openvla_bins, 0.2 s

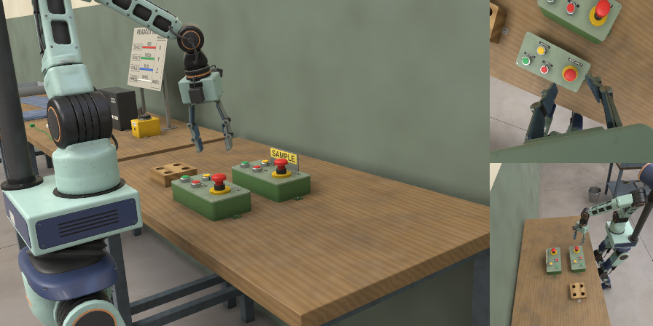R -83 -53 1435, 18 90 39, 95 -6 -30, 70. Base. Camera 522, -7 -96 -27

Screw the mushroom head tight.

127 124 126 128 122 125 130 128 128 128
